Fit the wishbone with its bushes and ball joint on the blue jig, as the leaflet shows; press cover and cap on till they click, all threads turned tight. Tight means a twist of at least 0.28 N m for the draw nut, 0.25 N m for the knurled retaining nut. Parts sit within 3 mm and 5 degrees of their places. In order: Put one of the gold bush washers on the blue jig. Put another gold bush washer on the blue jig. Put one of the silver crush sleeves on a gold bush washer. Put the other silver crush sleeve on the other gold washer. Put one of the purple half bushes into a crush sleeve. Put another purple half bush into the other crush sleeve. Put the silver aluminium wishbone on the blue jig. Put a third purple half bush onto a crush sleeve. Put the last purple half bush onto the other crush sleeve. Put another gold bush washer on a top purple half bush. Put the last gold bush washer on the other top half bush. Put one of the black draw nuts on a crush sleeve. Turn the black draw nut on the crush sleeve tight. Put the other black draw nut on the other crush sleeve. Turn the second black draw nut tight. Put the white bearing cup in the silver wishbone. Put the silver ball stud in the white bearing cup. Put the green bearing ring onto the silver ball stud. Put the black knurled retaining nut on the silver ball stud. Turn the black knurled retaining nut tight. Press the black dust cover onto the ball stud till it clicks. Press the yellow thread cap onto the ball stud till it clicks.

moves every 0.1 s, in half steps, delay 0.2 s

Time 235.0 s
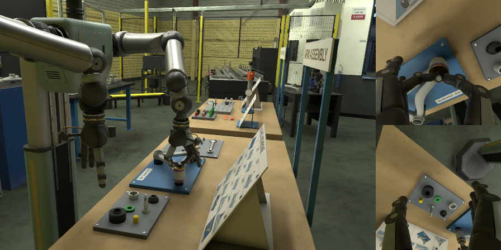C514 R439587451500600501454499589126t500425645i523574647m500574647r477574647e379489420 L497604507498600498418497442013t500517628i523423645m500486630r477422645e485493573

L499498504500500500500t500496499i500501500m500506498r500501500
Lt500497499i500499500m500505498r500499499
Lt500498499i500497499m500504498r500497498
L499500504t500498499m500503498r500497499
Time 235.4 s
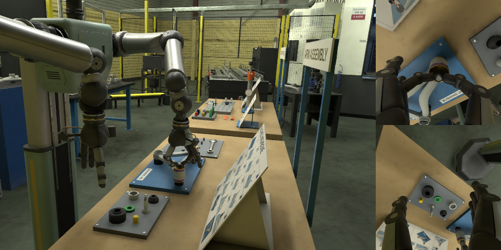C514 R439587451500600501454499589126t500425645i523574647m500574647r477574647e379488420 L497604507499600498417498444014t500518629i523422645m500486631r477422645e485493572

Lt500499500i500501500m500501500r500500501
L499500504500498500500t500499500i500503501m500500501r500503501
Lt500501500m500499500r500503501
L499500504500492500500i500501500
L499500504500474500500t500501500m500499500
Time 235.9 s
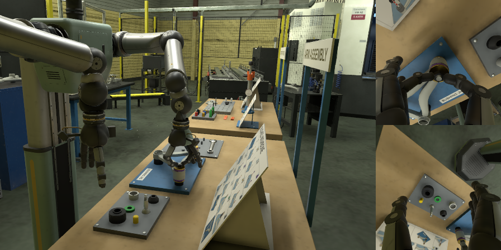C514 R439587451500600501454499589126t500425645i523574647m500574647r477574647e379488420 L497604507499600498418498443016t500519629i523423645m500485631r477423645e485493572

L499498504498450499500t500503500m500497500
L497498501498422499500t500505500m500496500
L497498503499402502500
L497500503499392502500i500498499r500498499
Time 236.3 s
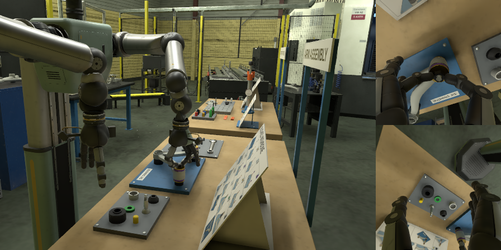C514 R439587451500600501454499589126t500425645i523574647m500574647r477574647e379488420 L497604507499600498444498417022t500521629i523423645m500482631r477423645e486496574

L497498501500390500500t500499500i500489494m500498500r500488494
L496498501502392501500t500499500i500481490r500483491
L495498502502390501500i500482490r500484490e495526496
L497500503500390500500t500499500i500488492r500488491e497516497
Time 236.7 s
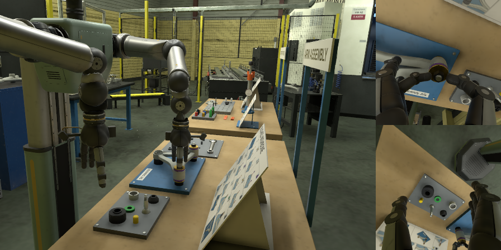C514 R439587451500600501454499589126t500425645i523574647m500574647r477574647e379489420 L497604507499600498523498403026t500523629i523413640m500480631r477413640e487504576

L499498502500390500500i500492494r500491493e496508499
L499498504500390500500r500493494e498500495
L497496501500390500500i500496496e496500492
L497498501499390502500e497502497
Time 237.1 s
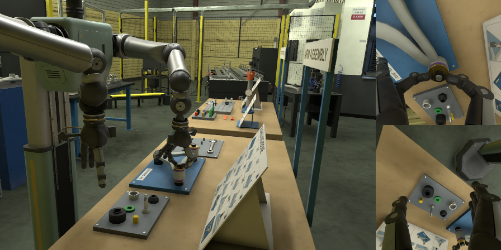C514 R439588451500600501454499589126t500425645i523574647m500574647r477574647e379488420 L497605507499600498587500451025t500522629i523400631m500479631r477398630e487505577

L497500503499390502500r500496496e498500495
L499498504500390500500r500496496e498500495
L499498502500390500500e497502490
L499498502500390500500e496502492
